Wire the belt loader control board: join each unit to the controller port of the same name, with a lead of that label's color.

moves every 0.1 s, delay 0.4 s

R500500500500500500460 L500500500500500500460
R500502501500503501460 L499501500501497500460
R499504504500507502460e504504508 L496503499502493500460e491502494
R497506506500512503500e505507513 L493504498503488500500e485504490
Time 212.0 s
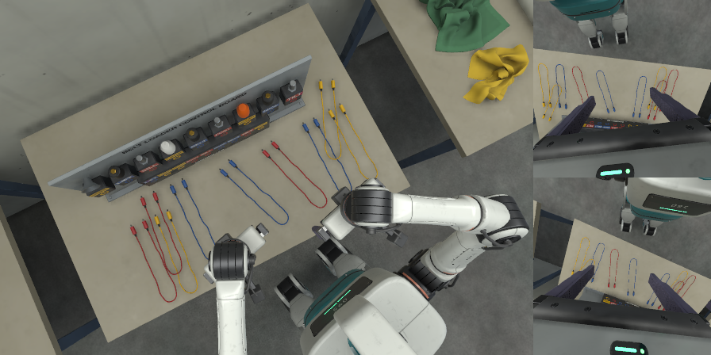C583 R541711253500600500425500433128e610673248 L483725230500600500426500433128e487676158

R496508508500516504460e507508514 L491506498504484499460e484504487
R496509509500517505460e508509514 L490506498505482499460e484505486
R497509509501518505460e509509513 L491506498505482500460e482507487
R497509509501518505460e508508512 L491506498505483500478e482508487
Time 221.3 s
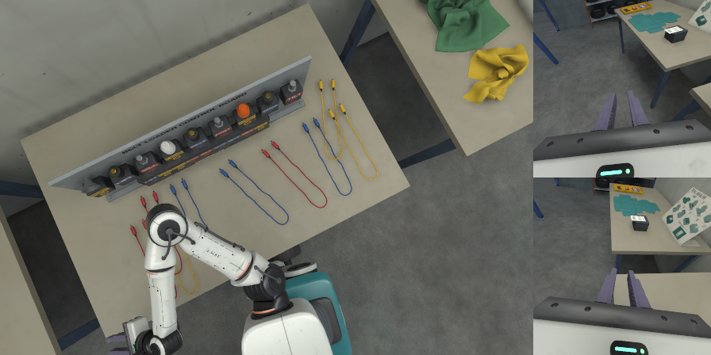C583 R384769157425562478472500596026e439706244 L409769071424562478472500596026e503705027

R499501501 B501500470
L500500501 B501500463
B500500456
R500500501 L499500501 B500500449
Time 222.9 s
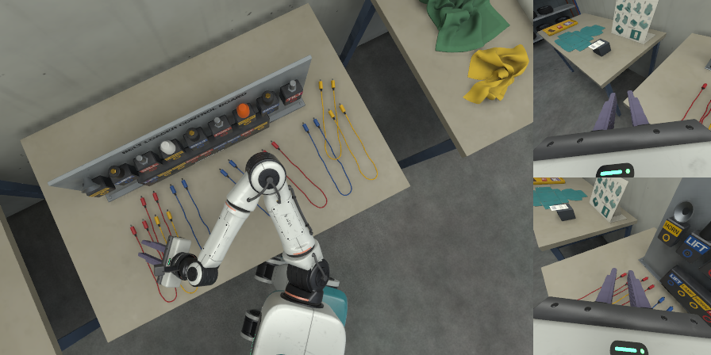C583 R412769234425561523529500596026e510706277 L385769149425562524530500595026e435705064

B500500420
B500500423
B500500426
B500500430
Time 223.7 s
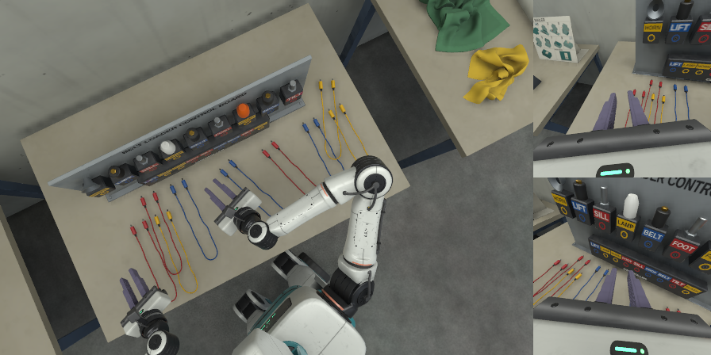C583 R467769279446561557573500568026e569706270 L402769217446562558573500568026e404705115

L499500499 B500500457
B500500464
B500500471
R499500499 B500500479
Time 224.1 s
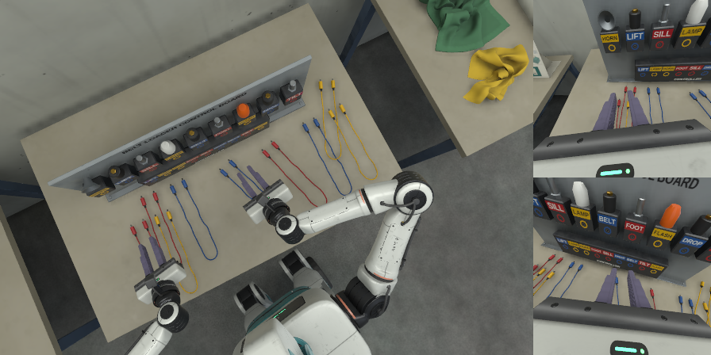C583 R487769286455561565583500557026e589706260 L413769236455562565582500557026e400705136

B500500487
R499500500500499500500 L499500499 B500500494
hold
hold
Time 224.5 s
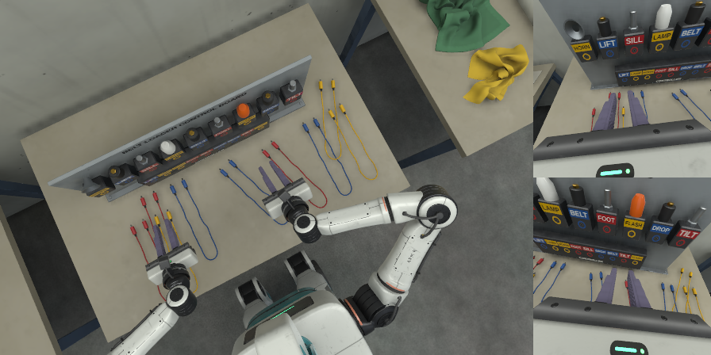C583 R501769289462561569588500548026e598706254 L422769246463561569588500548026e399705147

R492511500499497499500
R483523501498494499500
R476534502498492498500
R472540501497490498500e477512514
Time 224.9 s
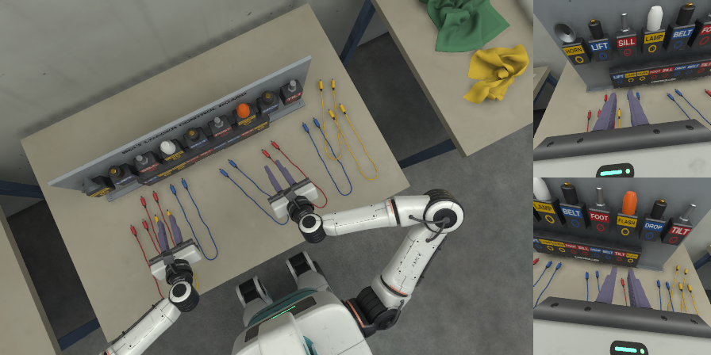C583 R503769290463561570588500547026e600706253 L424769248464561570589500546026e399706148

R471543501497489498500
R470542501497489498500
R471541501497489498500e475519512
R473538501497490498500e479522511
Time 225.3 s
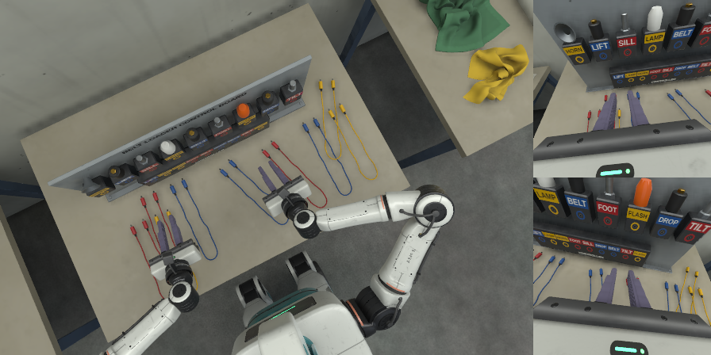C583 R495780290458564564583499555026e591711259 L424769248464561570589500546026e399706148

R479529500497492498500e487525510
R486520500498495499500e491517506
R494510501e496509503
R498503500500499500500e500503501
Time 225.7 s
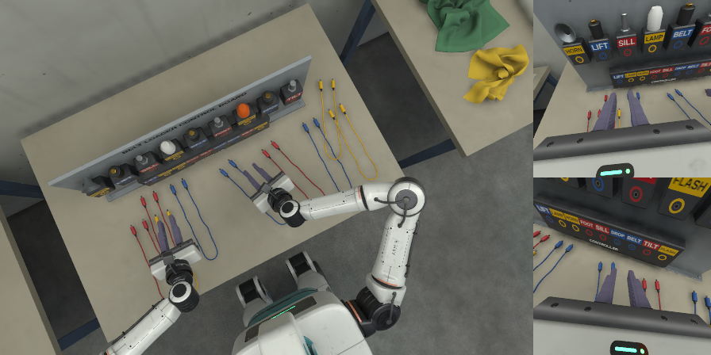C583 R482798290451569554574499568026e581720264 L424769248464561570589500546026e399706148

hold
hold
R491507508
R483515517
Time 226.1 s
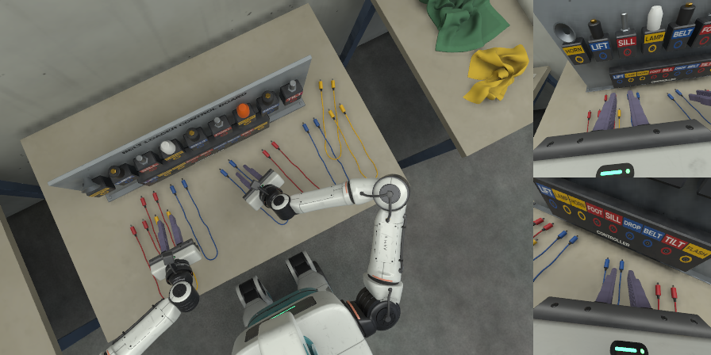C583 R477806291449571549569500572026e578725266 L423769248464561570589500546026e399705148

R481520519
R484520516e483514503
R489519511e486513502
R494517506e491509501
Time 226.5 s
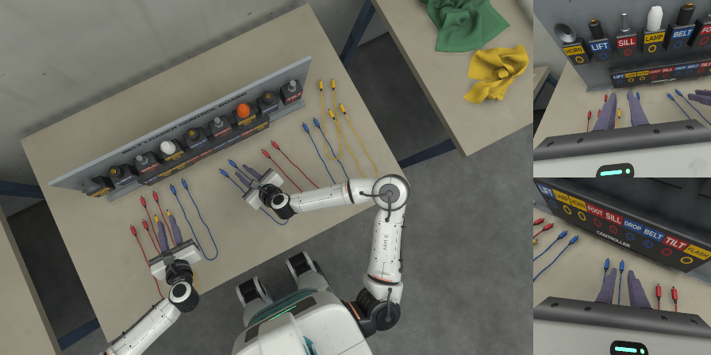C583 R474809294449571549569500572026e575727266 L424769248464561570589500546026e399705148

R497510502
hold
hold
R501500500500499500474
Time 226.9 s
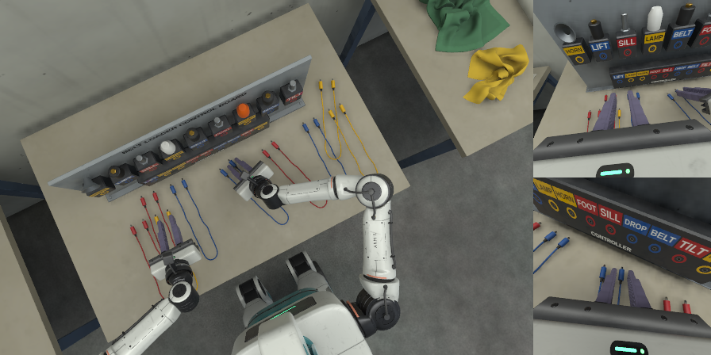C583 R468816299449571549569500572026e568732267 L424769248464561570589500546026e399706148

hold
hold
hold
hold
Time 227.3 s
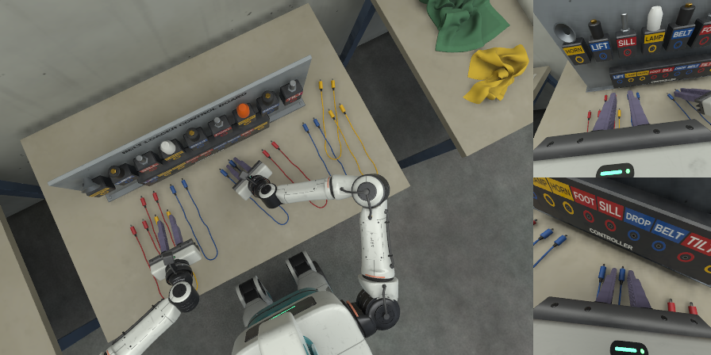C583 R468818299449571549569500572026e568733267 L424769248464561570589500546026e399706148

hold
hold
hold
R504489496
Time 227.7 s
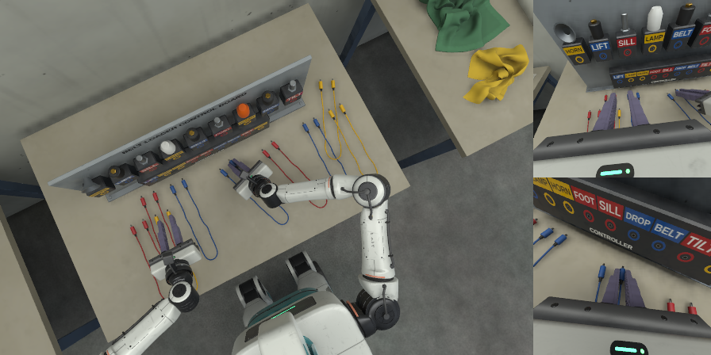C583 R468818299449571548568500573012e568733267 L424769248464561570589500546026e399706148

R508477492500501500500
R512471493500503500500
R513472496500505500500e511481496
R512477502500510500500e502483496
R511482507500515500500
R509485510500517500500
